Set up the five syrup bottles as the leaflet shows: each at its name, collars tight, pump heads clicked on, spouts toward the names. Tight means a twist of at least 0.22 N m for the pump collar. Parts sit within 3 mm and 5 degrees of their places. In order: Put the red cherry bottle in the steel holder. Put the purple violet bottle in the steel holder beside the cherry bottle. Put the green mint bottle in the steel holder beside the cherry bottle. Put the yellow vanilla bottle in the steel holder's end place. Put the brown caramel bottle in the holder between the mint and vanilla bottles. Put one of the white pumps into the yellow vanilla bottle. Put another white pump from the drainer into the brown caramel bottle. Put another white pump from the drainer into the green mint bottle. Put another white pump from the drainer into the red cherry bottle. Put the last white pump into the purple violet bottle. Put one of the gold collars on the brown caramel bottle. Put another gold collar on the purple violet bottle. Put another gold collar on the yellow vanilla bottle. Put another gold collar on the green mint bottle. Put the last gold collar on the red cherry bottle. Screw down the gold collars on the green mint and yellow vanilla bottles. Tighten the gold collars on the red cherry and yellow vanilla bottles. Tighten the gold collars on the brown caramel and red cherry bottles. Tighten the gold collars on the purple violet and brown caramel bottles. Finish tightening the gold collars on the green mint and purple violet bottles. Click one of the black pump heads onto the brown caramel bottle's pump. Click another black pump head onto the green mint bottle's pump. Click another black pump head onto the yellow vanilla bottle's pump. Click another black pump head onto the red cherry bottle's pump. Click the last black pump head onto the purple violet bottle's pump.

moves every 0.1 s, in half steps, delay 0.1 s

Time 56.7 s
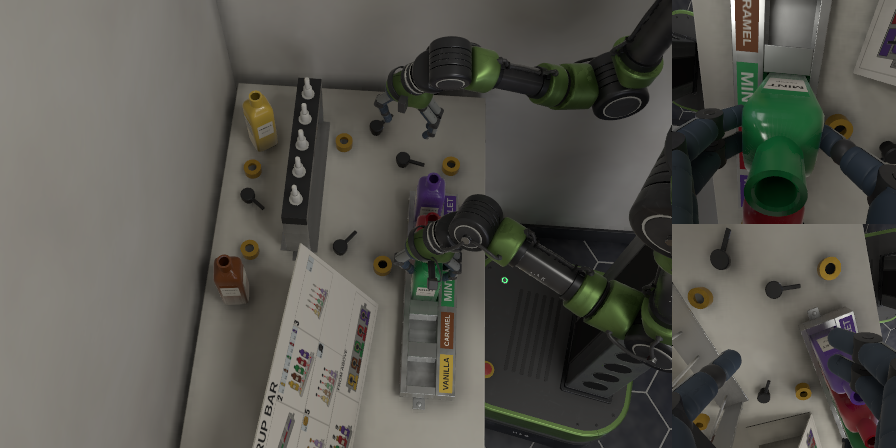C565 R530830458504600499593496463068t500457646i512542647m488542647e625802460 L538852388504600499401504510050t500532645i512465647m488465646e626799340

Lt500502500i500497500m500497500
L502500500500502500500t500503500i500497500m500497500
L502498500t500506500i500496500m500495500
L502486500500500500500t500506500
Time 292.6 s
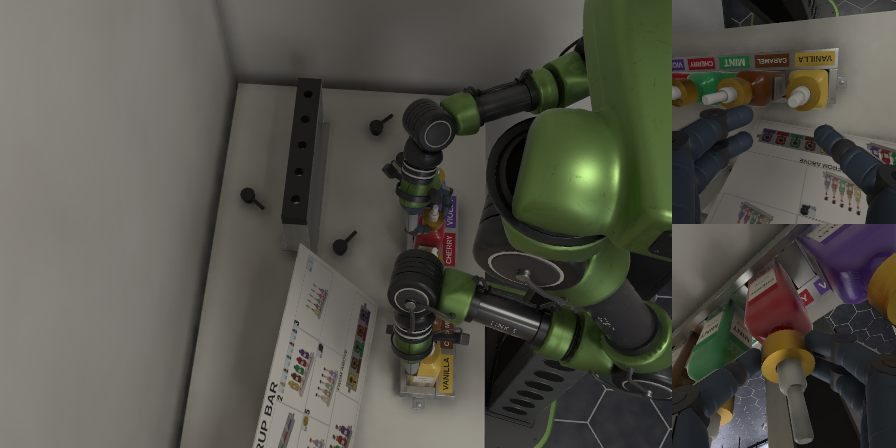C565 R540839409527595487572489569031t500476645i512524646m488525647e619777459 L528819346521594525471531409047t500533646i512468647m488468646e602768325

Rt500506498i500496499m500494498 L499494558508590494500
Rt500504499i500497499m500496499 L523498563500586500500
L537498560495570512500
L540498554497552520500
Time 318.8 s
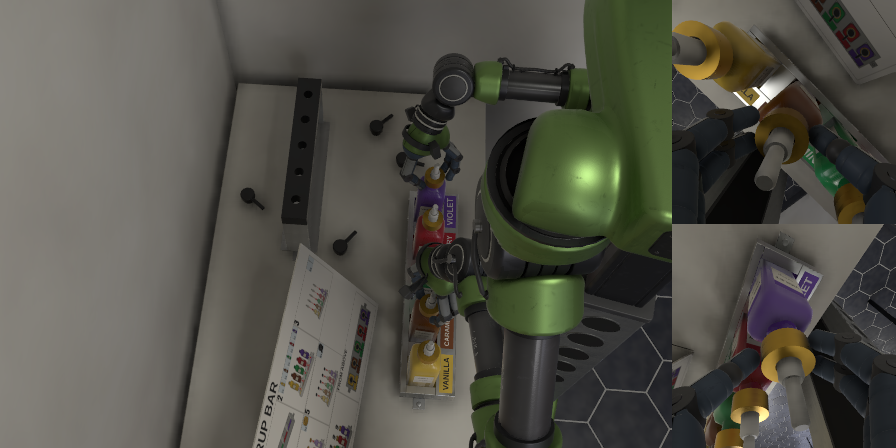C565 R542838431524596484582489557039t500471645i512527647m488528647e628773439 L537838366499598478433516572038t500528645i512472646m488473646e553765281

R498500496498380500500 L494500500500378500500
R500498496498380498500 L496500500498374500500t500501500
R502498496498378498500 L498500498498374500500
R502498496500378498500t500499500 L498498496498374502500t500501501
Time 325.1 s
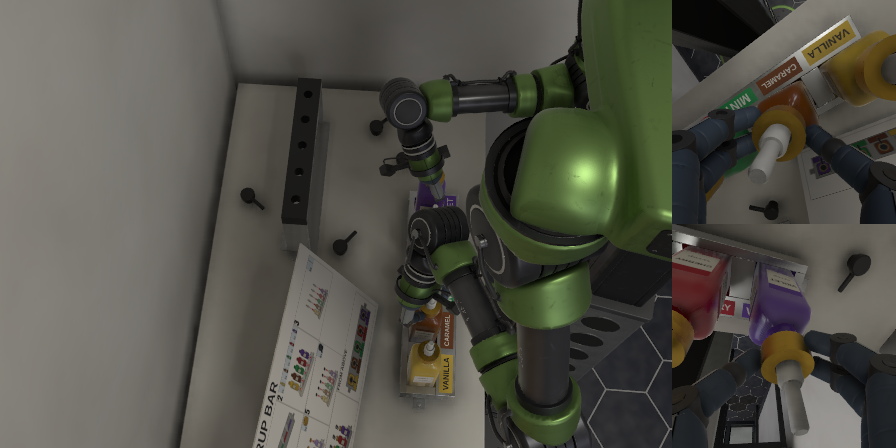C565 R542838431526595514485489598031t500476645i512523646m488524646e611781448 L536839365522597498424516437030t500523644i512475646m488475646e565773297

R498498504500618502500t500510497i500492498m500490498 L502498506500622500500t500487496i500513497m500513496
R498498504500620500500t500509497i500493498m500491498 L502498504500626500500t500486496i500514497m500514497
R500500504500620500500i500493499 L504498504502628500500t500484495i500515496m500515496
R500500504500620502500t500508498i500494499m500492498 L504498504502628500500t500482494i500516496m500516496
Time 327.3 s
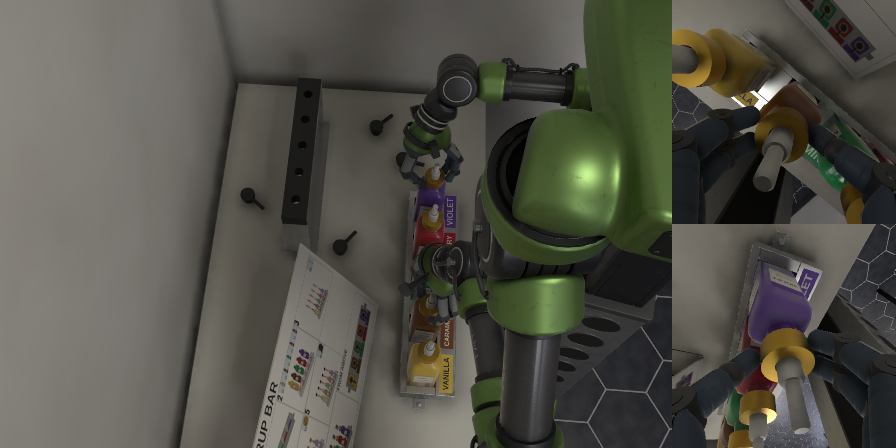C565 R542838431522596481588490547039t500471645i512527647m488528647e628773439 L537839366496598479441515579037t500527645i512472647m488473647e553764281

R498500496500380500500 L494500500500378500500
R500498496498378500500 L496500500498374500500t500501500m500499500
R502498496498378498500 L498498500498374500500
R504498496498378498500 L498498498498374500500
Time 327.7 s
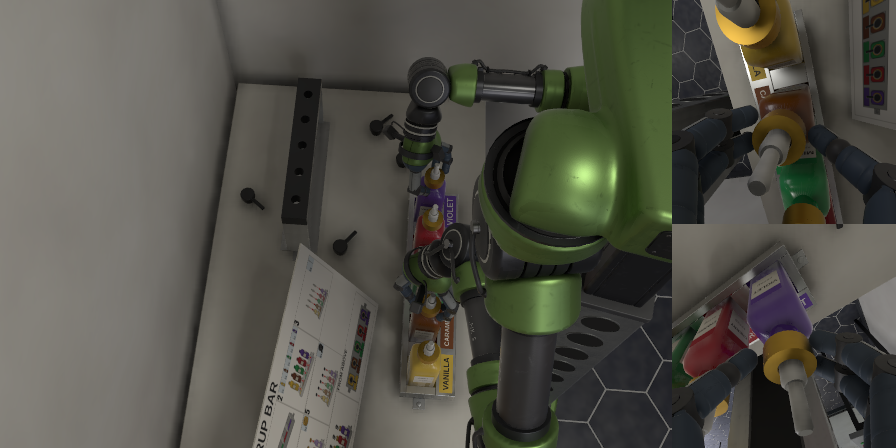C565 R542838431528596499537490592041t500470645i512528646m488528647e617778444 L536839366512598482404516522039t500528645i512472647m488472647e557770288

R504500496500380498500i500501500 L498500496498374500500t500501500
R502500496500400498500 L498500496498374500500i500499500
R502500498500438498500 L500500496498374500500t500501501
L500498496498396500500
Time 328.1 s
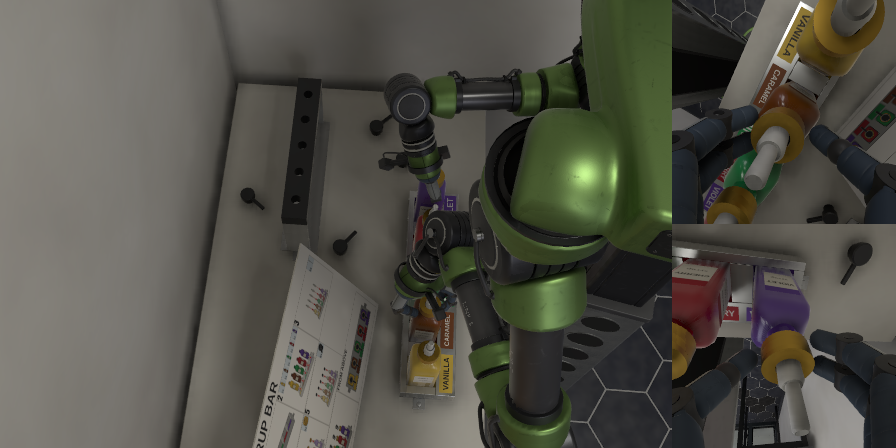C565 R542838431523596517473489596041t500470645i512529647m488528647e609781449 L536839365522597494414516452040t500529645i512471647m488471647e564773296

L502500498498436500500
hold
L502500500
hold
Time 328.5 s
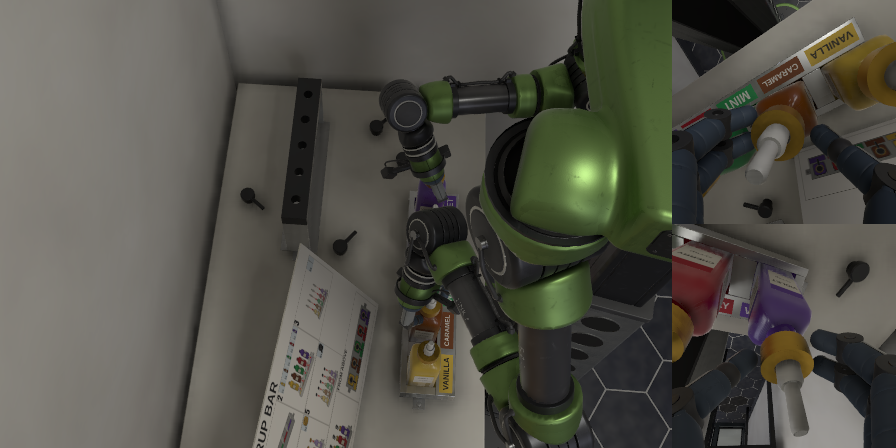C565 R542838431523596519467490594041t500470645i512529647m488528647e609781449 L536839365522597502438516423041t500530646i512471647m488471647e567774298

L500500500500500500500
Rt500504500i500496500m500495500 Lt500495500i500504500m500504500
Rt500504499i500497499m500496499 Li500505500m500505500
Rt500516495i500488497m500487496 Lt500499500i500501500m500501500
R500500500500502500500t500503499i500498500m500496499 L500498500500502500500t500494498i500504499m500504499
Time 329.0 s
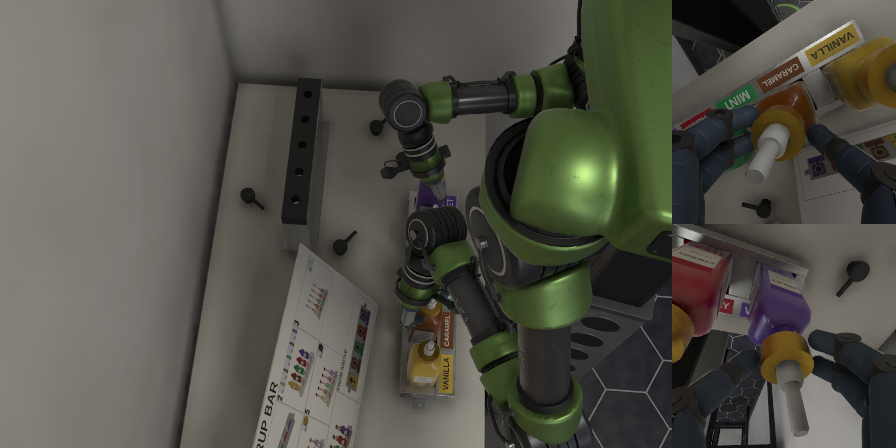C565 R542838431523596518467490594035t500474645i512526646m488526647e609781449 L536839365522597502438516423035t500526646i512473647m488474647e567774298

R500500500500508500500t500509498i500494499m500491498 L500500500500510500500t500489496i500508498m500509498
R498498500500540500500t500514496i500491498m500487497 L500500502500542500500t500486495i500511497m500511497
R498500502500576500500t500513496 L500500504500580500500i500511497m500511497
R498500504500606500500 L500498504500610502500t500487496i500513497m500513497
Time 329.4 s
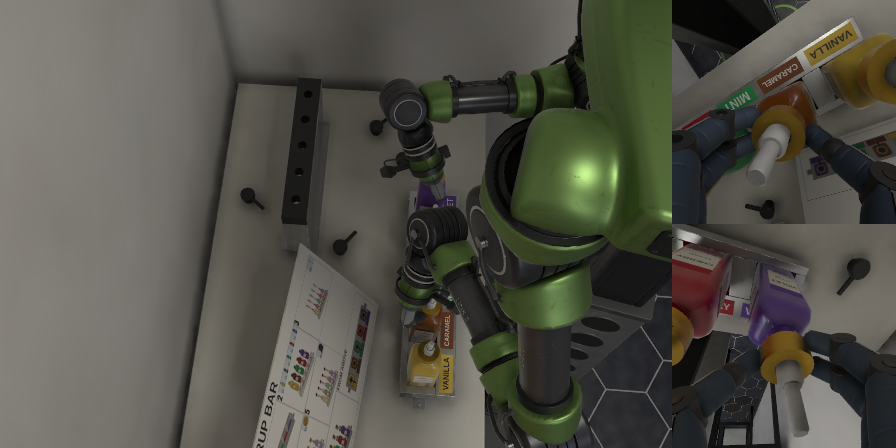C565 R542838431525596516478490597030t500476644i512523646m488524646e611781448 L536839365522597499429516432031t500523644i512474646m488475646e565774297

R498500504500618500500t500510497i500493498m500489497 L502498504500624502500
R500500504500622502500t500511497 L502498504500628500500m500512497
R500500504500620502500i500492498m500488497 L502500504500628500500t500488497i500511497m500511497
R502500504500620502500 L502500504502626500500t500489497i500510497m500510497
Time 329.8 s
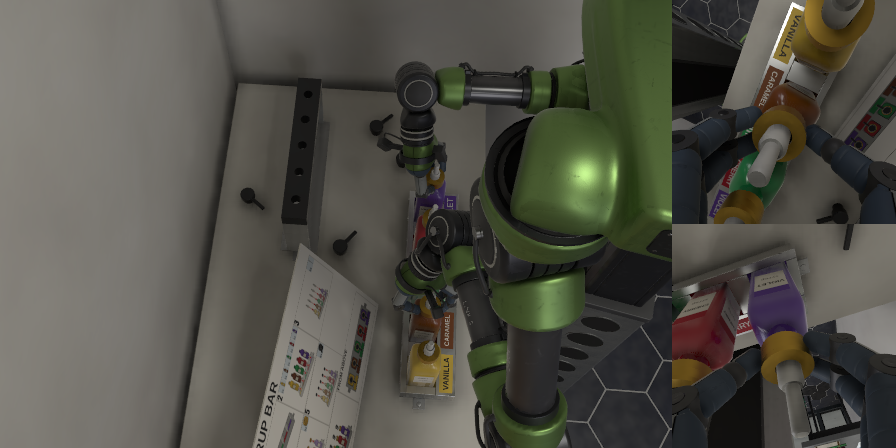C565 R542838431530595497544490589030t500476644i512523646m488524646e620777442 L536839366517597484401516494031t500523644i512475646m488476646e557771290

R502500504502620500500 L504500502502626500500t500490497i500509497m500509497
R502500504502616500500 L506500502502624500500t500491498i500508498m500508498
R502500504502604502500t500509497i500493498m500489497 L506500500502622500500t500492498
R502498502500570502500t500509498 L506500500502610500500
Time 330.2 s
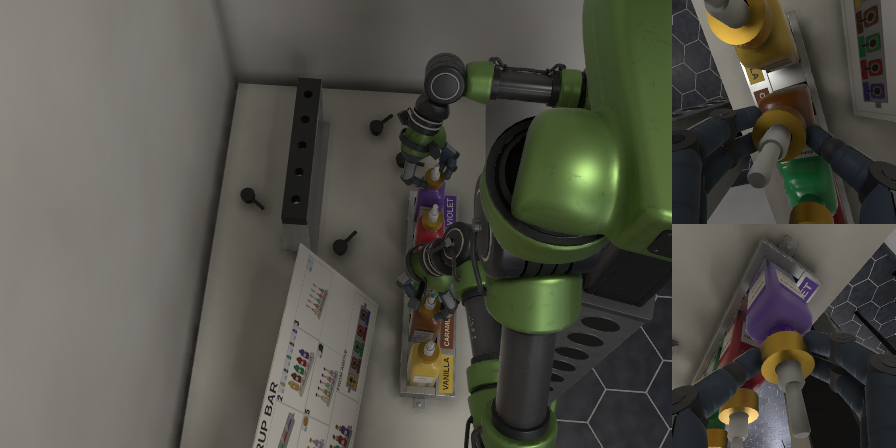C565 R542838432521595479591489541030t500476644i512523646m488524647e632771438 L536839366502597477423516561031t500524645i512475646m488475646e552766283

R500498500500536502500m500490497 L504500500502594500500m500507498
Ri500494499 L502500500502562500500
Rt500505499i500497499m500493498 Li500507498
L500500500500510498500
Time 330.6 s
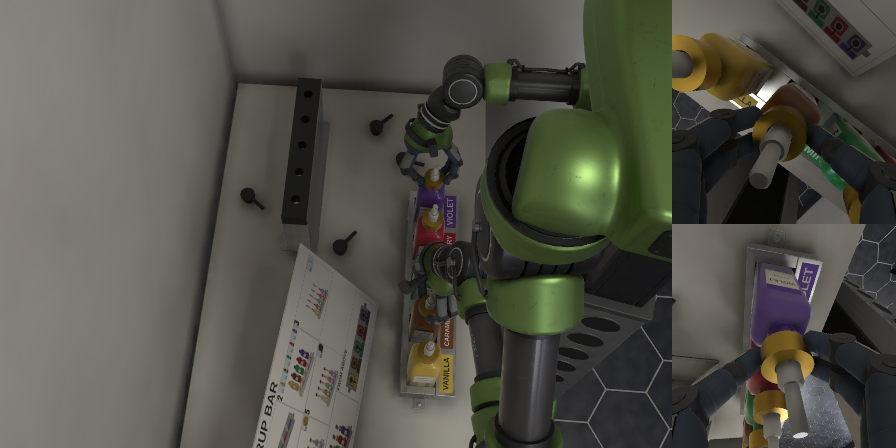C565 R542838431515595474598490519031t500476645i512523646m488524647e635769439 L537839366490597480462515591031t500524645i512475646m488475646e555762278

Rt500504499 L500500500500502498500
Ri500497500m500494499
hold
Rt500502500i500499500m500497500 Lt500496499i500504499m500504499
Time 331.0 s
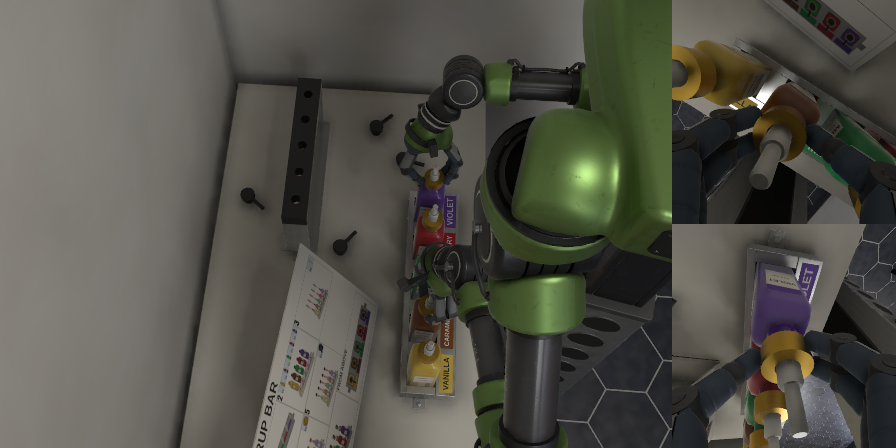C565 R542838431515596475598490519032t500476645i512524646m488525647e635769439 L537839367490598480464515592031t500524645i512475646m488475646e556762278

Rt500501500i500500499m500499500 Lt500499500i500500501m500500501
R500500500500482500500t500499500i500501500m500501500 L498500498500484500500t500501500i500498500m500498500
R500502498500450500500t500497500i500503500m500502500 L498500498500456500500t500503500i500497500m500497500
R498502498500416500500t500497500i500503500m500503500 L496500500500426500500t500503500
R496500496500394500500 L494500500500402500500
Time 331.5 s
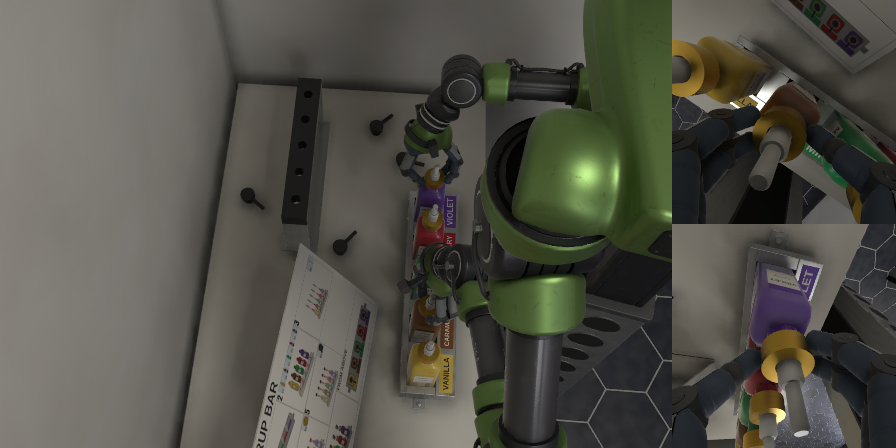C565 R542838431519596478594490534036t500473645i512526646m488527647e631771439 L537839366493598479452515586037t500527645i512473647m488473647e554763279

R496498496500384500500 L494500500500386500500
R498498496500380500500 L494500500498378500500
R500500496498378500500 L496498500498374500500t500502500
R502500496498378498500 L498498500498374500500m500499500
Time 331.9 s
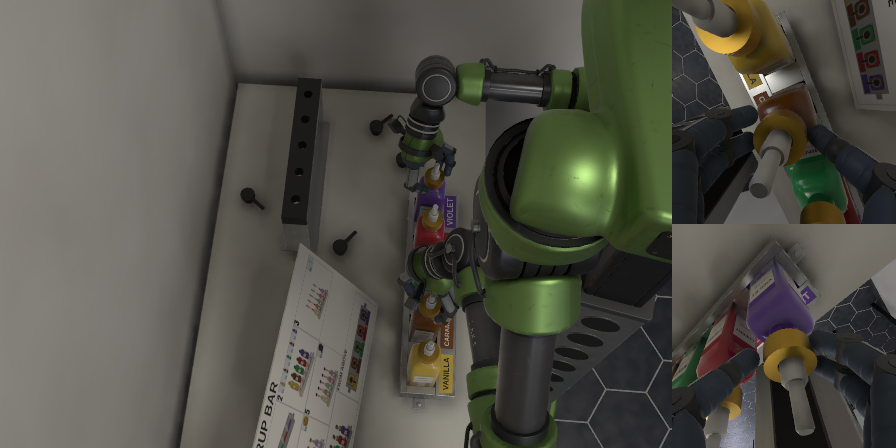C565 R542838431528596495553489584039t500472645i512528646m488529647e620777443 L536839366508598480410516540039t500528645i512471647m488472647e555768287

R502500496498378498500t500499500 L498498498498374500500
R502498496500380498500m500500499 L498500496498374500500
R502498496500400498500t500498500i500501500 L498500496498374500500
R502498498500438498500 L500500496498374502500
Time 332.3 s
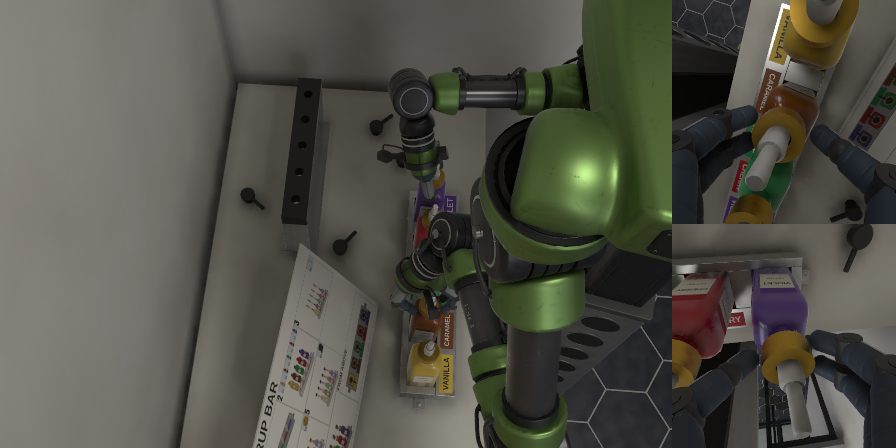C565 R542838431525596514485489598040t500471645i512528646m488529647e610781448 L536839365520597490406516468041t500530645i512471647m488471647e562772294

Ri500501501 L502500496498396502500
L502500498498436500500
L500500498500472500500
L500500500
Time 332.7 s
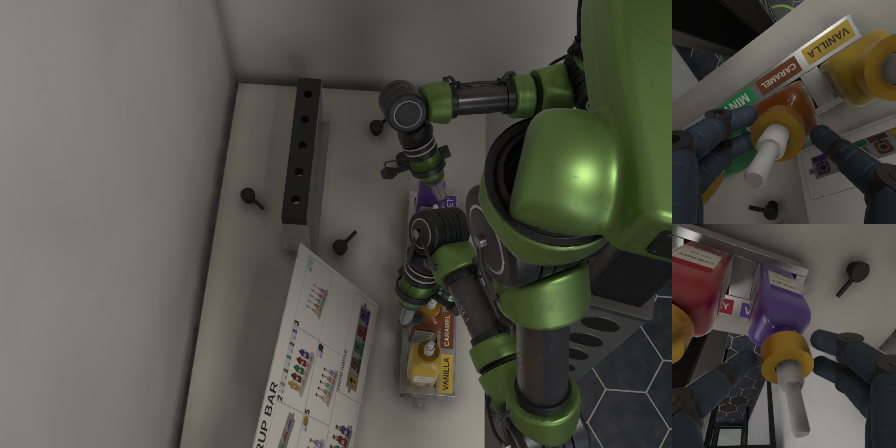C565 R542838431523596519467489594042t500470645i512529647m488529646e609781449 L536839365522598502437515424041t500530645i512471647m488471647e567774298

hold
hold
Rt500504500i500495500m500496500 Lt500497500i500504500m500504500
R500500500500502500500t500505500 L502498500500502500500t500496500i500505500m500505500
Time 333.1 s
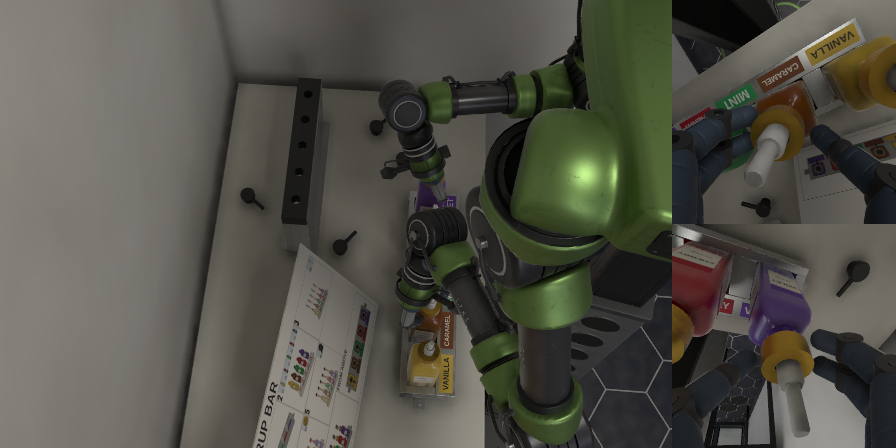C565 R542838431523596519467490594040t500471645i512528647m488528646e609781449 L536839365522598502438516423040t500529645i512472647m488472647e567774298

Rm500496500 Lt500496500i500501500m500505500
R502500500500508500500t500507498i500494498m500495499 L500500500500502500500t500496501i500499500m500499500
R500500500500540500500t500514495i500489496m500489497 L500500500500502500500t500492498i500508498m500507498
R500500502500576500500t500517494i500487496m500486496 L500500500500508500500t500482493i500517495m500516495
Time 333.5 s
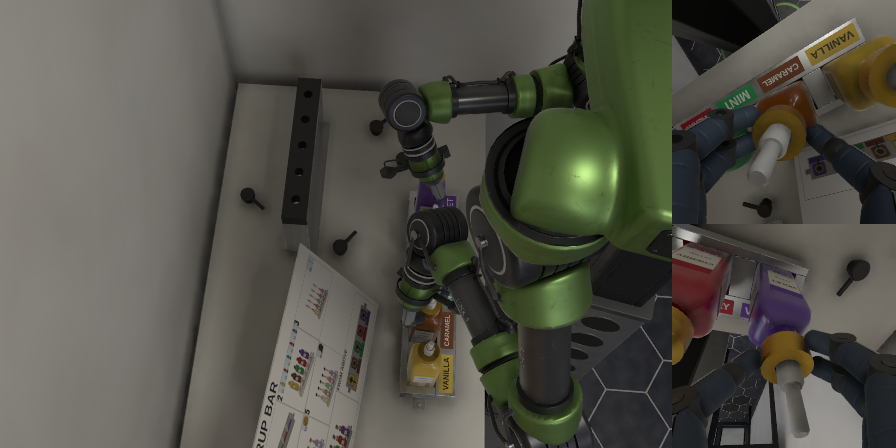C565 R542838431524596517473489596031t500476645i512523646m488525646e609781449 L536839365522598502437516424033t500524645i512473647m488474647e567774298

R498500504500606500500t500514495i500489497m500487496 L500500502500542500500t500483493i500518495m500518495
R498500504500618502500t500514496i500488497m500486497 L500500502500580500500t500483493i500517495m500517495
R500498504500620502500t500513496i500489497m500487497 L500498504500610500500
R500500504500620502500 L502498504500624500500t500484494m500516495
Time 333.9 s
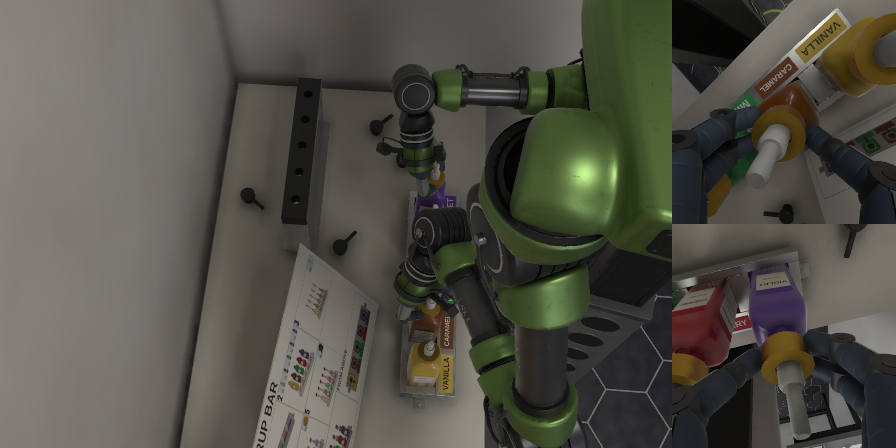C565 R542838431530596499535490593030t500477644i512523646m488525646e617778444 L536839365522597494414516451030t500523644i512475646m488476646e563773295

R502500504500622500500t500512497i500490498m500488497 L502498504500626500500t500482493i500518494m500517494
R502500504500622500500t500511497 L504498504500626502500t500480492i500519494m500519494
R502500504502616502500t500510497i500491498m500489497 L504498504502626502500t500479491i500520493m500520493
R502500504502604502500t500509498i500492498 L504498502502628500500m500519493
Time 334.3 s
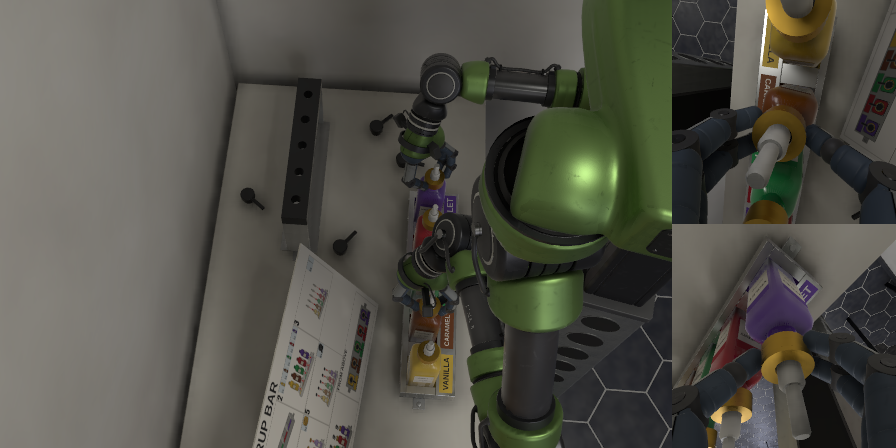C565 R542838432523595480587489548031t500476644i512523646m488525646e629773438 L536839366511597481403515521030t500523644i512476646m488476646e555770288

R502500502502570502500t500508498i500493498m500491498 L504498502502626500500i500519494m500519494
R500500500500538502500 L504498500500622500500
Rt500507498i500494498m500492498 L504498500502610500500
L502500498502594500500i500521493m500517494
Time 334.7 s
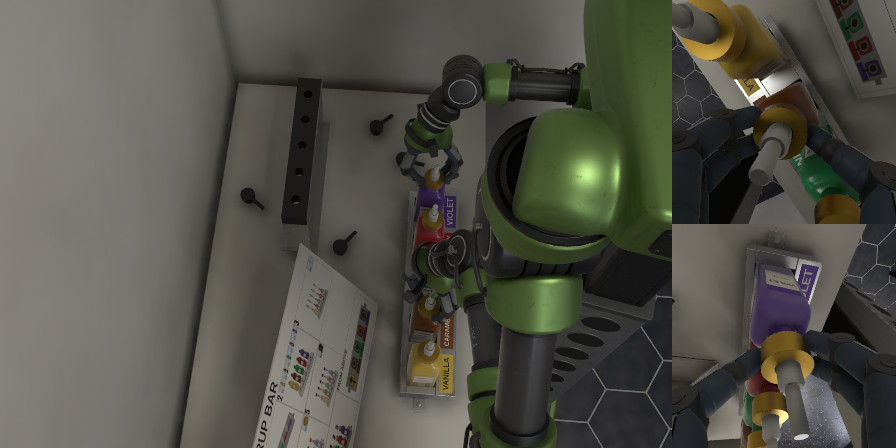C565 R542838432515595474598490519031t500476645i512523646m488525646e635769439 L537839367496597478440516578029t500523644i512475647m488479646e552764281

Rt500506498i500495499 L500500498502564498500
Rt500507498 Lt500480492m500514495
Ri500494499
R498500500t500509498m500491498
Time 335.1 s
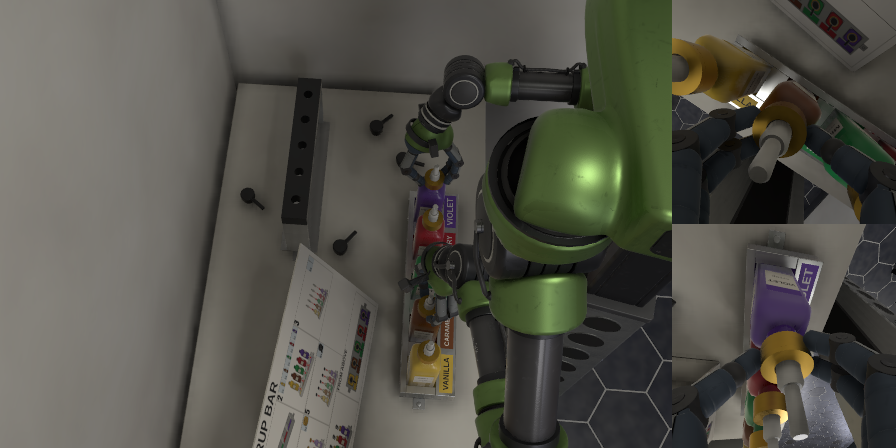C565 R542838432515596475598490519031t500476645i512523646m488525646e635769439 L537839367491598480463515592029t500522644i512474647m488479645e555762278

hold
hold
Rt500508498m500492498
Rt500507498i500495499
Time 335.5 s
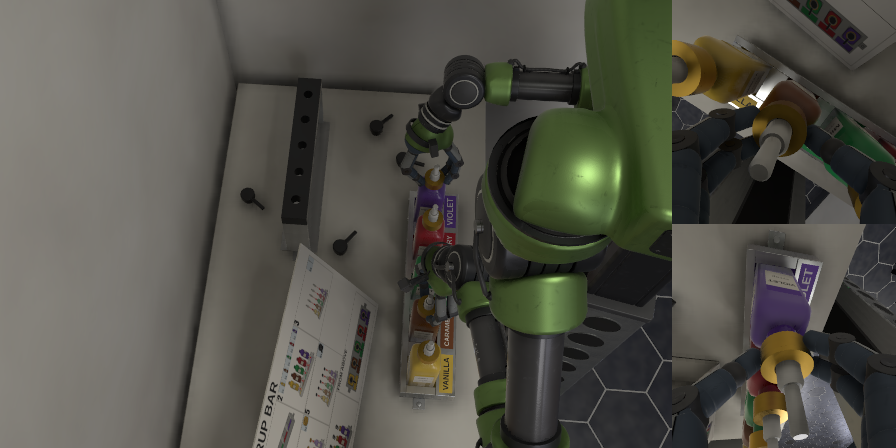C565 R542838432515596475598490519031t500476645i512523646m488525646e635769439 L537839367491598481463515592028t500522644i512474647m488480645e556762278

R496500498t500506498m500493498
Ri500496499 Li500522492m500512497
Rt500505499m500494498
Rt500506499i500495499m500493498
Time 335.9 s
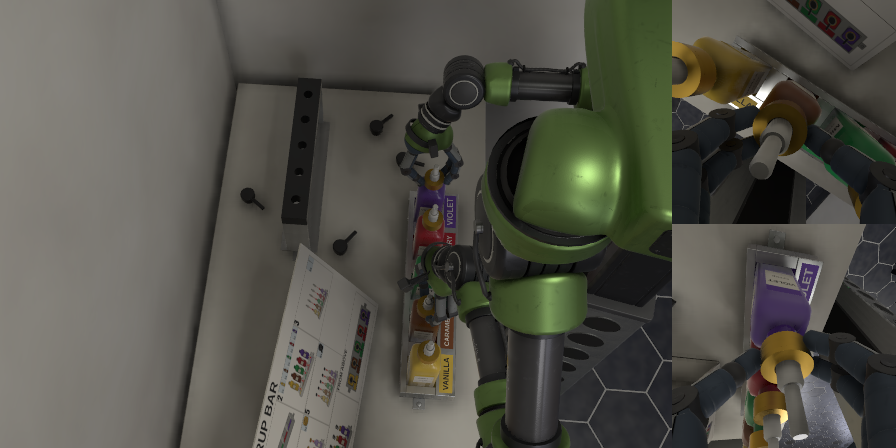C565 R542838431515596475598490519031t500475645i512523646m488525646e635769440 L537839367491598481464515592028t500522644i512474647m488480645e556762278

Rt500507498i500494499m500492498
Rt500508498 Lt500482493m500511496
hold
Rt500504499i500497499m500496499 L496500498498490500500i500521492m500510497
R496500500500498500500t500499500i500499500m500499500 L496500498498470500500
R496502498500480500500t500498500i500502500m500501500 L494500498500462500500
R496502498500450500500t500497500i500503500m500503500 L496500498500470500500
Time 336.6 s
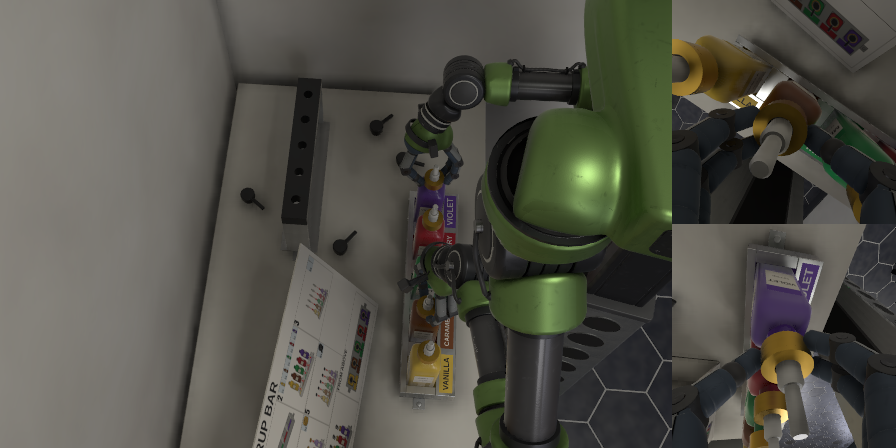C565 R542838431515596475598490520033t500475645i512524647m488526647e634769439 L537839366492598479456515588028t500522644i512474647m488480645e554763279

R496502496500418500500t500497500i500503500m500503500 Lt500487496i500518494m500506498
R496500496500394500500 Lt500485495i500519493m500508497
R496498496500384500500m500501500 Lt500483494i500521492m500510497
R498498496500380500500m500499500 Lt500479492i500524491m500513496
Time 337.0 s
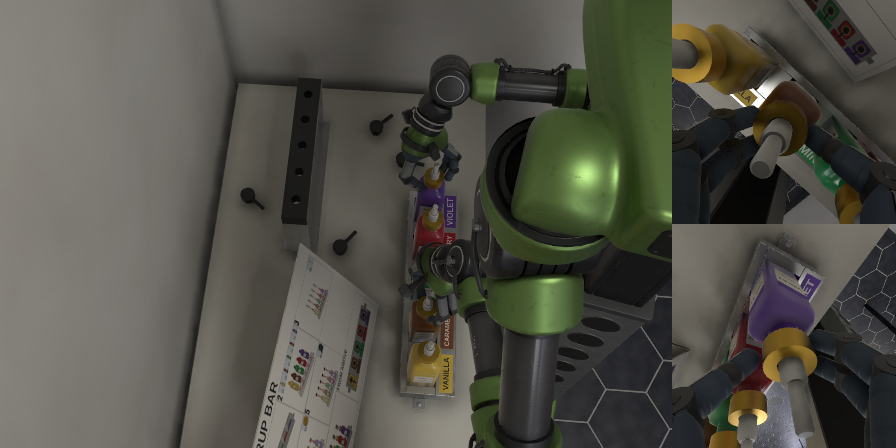C565 R542838431525596485579489561040t500472645i512528647m488529647e625775441 L537839366494598479448515584029t500523644i512474647m488480645e554763279

R498498496498378500500m500499500
R500500496498378498500
R500500496498378498500
R502500496500378498500
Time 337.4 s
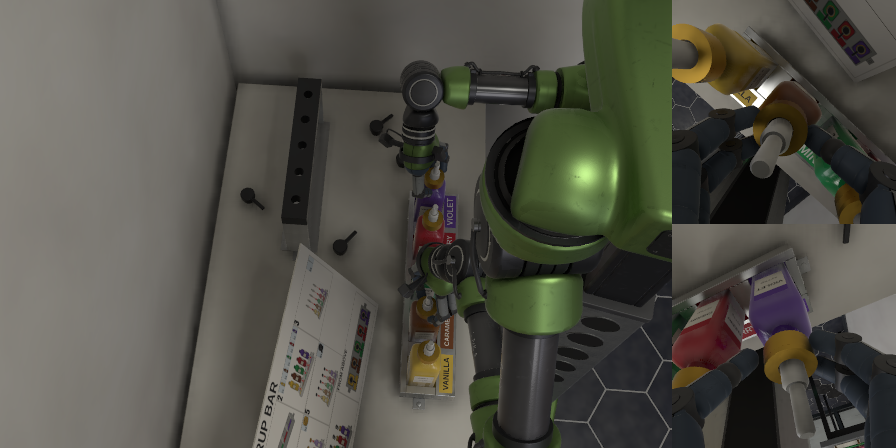C565 R542838431528596504521490597040t500471645i512528647m488529647e614780446 L537839366494598479448515584028t500523644i512474647m488480645e553763279

R502498496500400498500i500501500
R502498498500438498500
hold
Rt500499500
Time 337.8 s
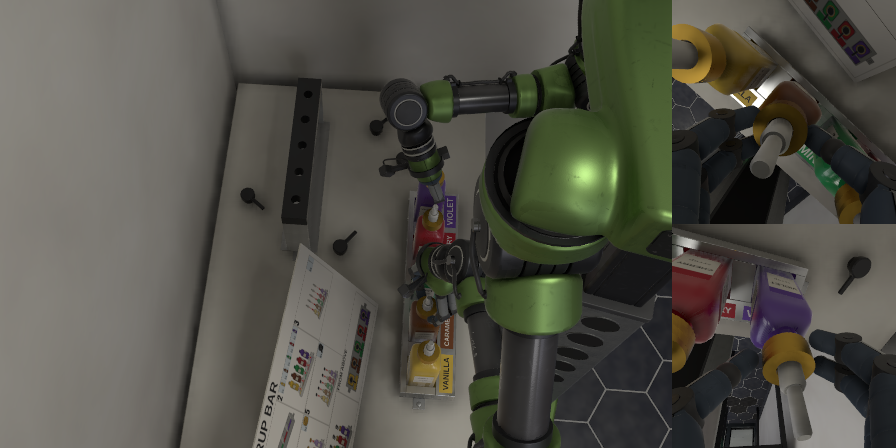C565 R542838431523596518469489594040t500471645i512528647m488528647e609781449 L536839366494598479448515584028t500523644i512474647m488480645e553763279

R500500500m500501500
hold
Ri500501500
hold
R502500500
hold
R504500500
hold
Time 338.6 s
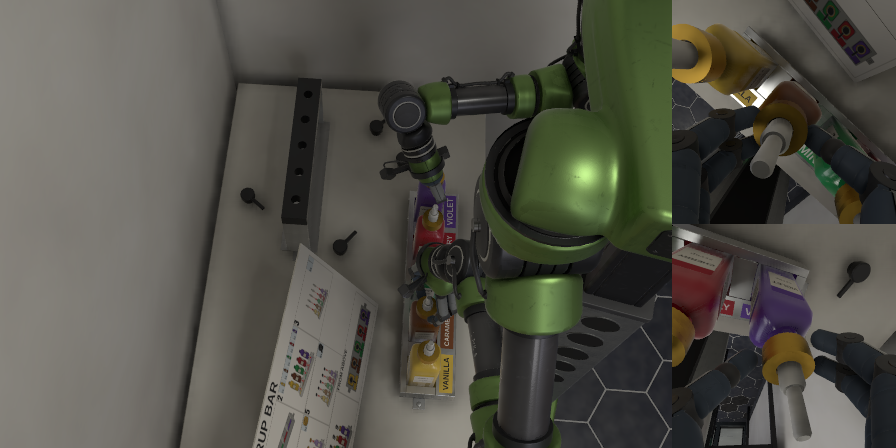C565 R542838430523596518468490594041t500471645i512529647m488529647e609781449 L536839366494598479448515584028t500523644i512474647m488480645e553763279

hold
hold
Rt500503500i500496500m500496500 Lt500485495i500519494m500509498
Rt500504500i500495500m500495500 Lt500495498i500507498m500503499
L500500500498500500500t500501500i500499500m500499500
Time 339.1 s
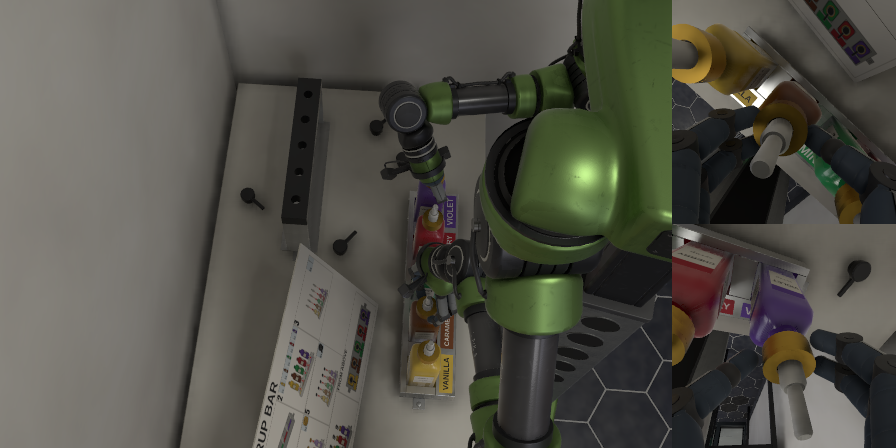C565 R542838431523596519468490594037t500473645i512526647m488527647e609781449 L536839366494598479448515584029t500523644i512474647m488480646e553763279

R500498502500508500500t500507498i500495498m500494498 L500498500t500502500i500498500m500498500
R498500502500540500500t500515495i500488496m500488496 L500488500t500503500i500497500m500497500
R498500502500578500500t500518493i500486495m500485495 L500472500500498500500t500504500i500496500m500496500
R498498504500606500500i500488496m500486496 L502442500500496500500t500506501i500496500m500491501
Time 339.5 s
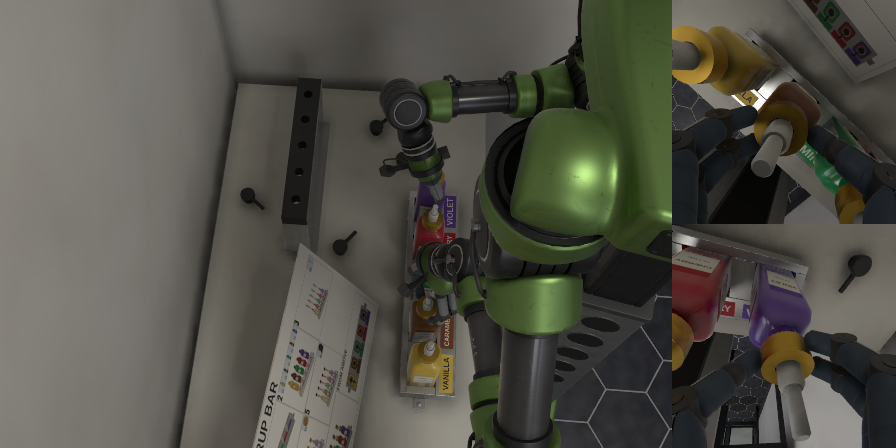C565 R542838431526595514485490598031t500476644i512523646m488525646e611781448 L536837366494598479448515584037t500527644i512470647m488476646e554763279

R498498504500618502500t500515495i500488497 L502416502500490498500t500506502i500498500m500491501
R500498504500620502500t500517494i500486496m500484495 L502398510496470496500t500504502
R500498504500620502500 L501394520490448494500t500502501m500498500
R502498506500620502500 L504408542488432489500
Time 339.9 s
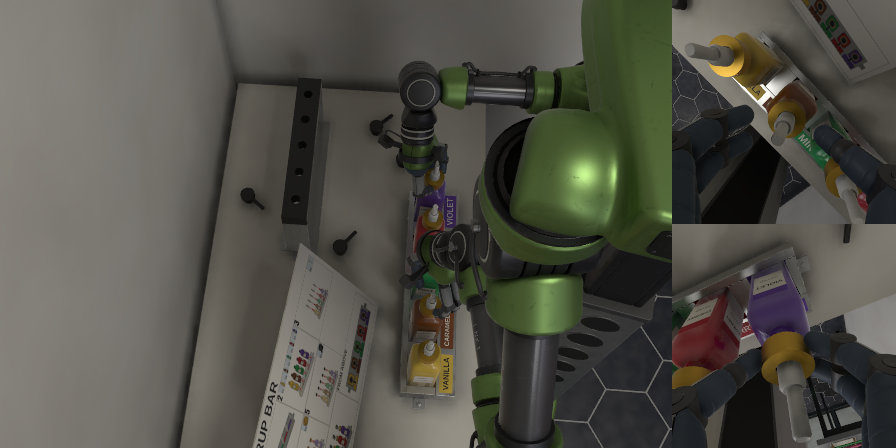C565 R542838431529595494551489585030t500477644i512523646m488525646e620777442 L536822367499597477437518575047t500533646i512469647m488468647e555765281

R502498506500620502500t500516495m500484496 L505430562488424489500m500501500
R502498506500616502500 L505460578498420494500
R502498504500604502500 L504488584506416500500
R502498502500570502500i500488497m500485496 L503520574512414507500
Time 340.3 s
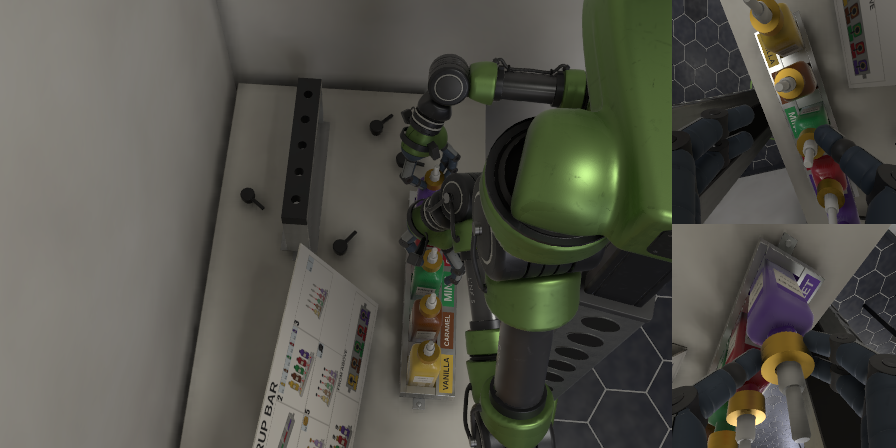C565 R542838431519595477593489534030t500476644i512523646m488524646e632771438 L538813379514597478411522540047t500533646i512469647m488468647e555776301

R500498500502536502500 L501548558512414511500
Rt500514495i500489497m500487496 L500572538502414510500
Rt500509498i500493499m500491498 L499586522492416508500
R500498500500500500500t500508498i500494499m500492498 L498592510488422503500
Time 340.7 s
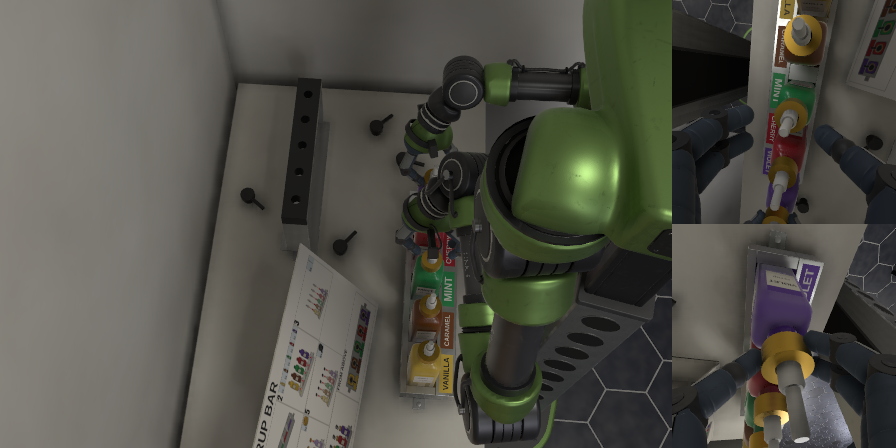C565 R542838432515596475598490519031t500476644i512523646m488525646e635769440 L538824387517598489402517492047t500533646i512469647m488469647e553780310

Rm500491498 L498590502492430502500
R500500500t500508498m500492498 L498572498496446500500
Rt500507498i500495499m500493498 L500550498500464500500
L500526498500480500500
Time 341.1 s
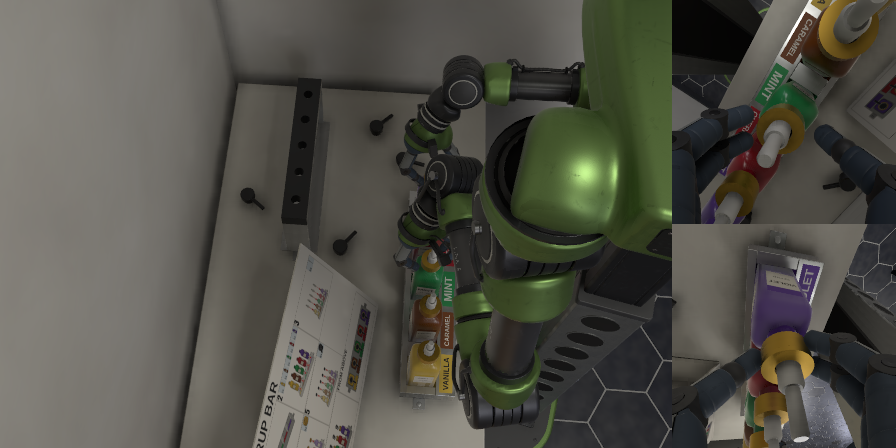C565 R542838432515596475598490519031t500476645i512524646m488525647e635769439 L538837387520598492410515458047t500533646i512469647m488469647e554781314

hold
Rt500506499
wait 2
Rt500503499i500498499m500497499 Lt500494500i500506500m500505500
R500500498500494500500t500500499i500500501m500500501 L500500500500502500500
